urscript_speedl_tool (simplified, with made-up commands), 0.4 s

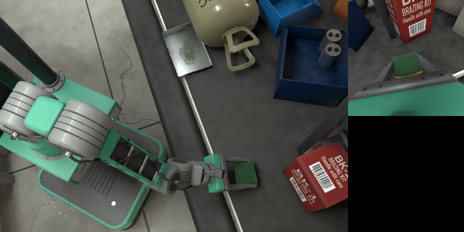R 109 1074 190, 80 60 9, 11 0 -99, 74. Camera 1120, -11 93 35, 99 12 0

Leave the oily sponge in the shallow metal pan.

speedl(in_tool([0.018, -0.178, -0.084, 0.11, -0.02, -0.09]), a=5)
rq_move(88)
